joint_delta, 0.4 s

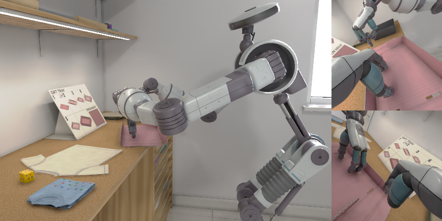R joints 64 34 -18 99 58 -71 -14, 817 -213 76, 16 15 -98, 76 61 22, 0, tips 30 54 100, 26 59 154, 8 54 93. L joints 94 32 -70 90 89 -62 -23, 740 -25 25, -13 -6 -99, -28 96 -2, 70, tips 21 -13 153, 30 -103 155, 6 -103 154. Torso joints 392. Base. Camera 310 1510 428, 16 -97 -17, -99 -16 0

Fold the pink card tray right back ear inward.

R570467469362525510406500t500500500i500501500m500500501 L501497495494500493501501t500500500i500500500m500500501
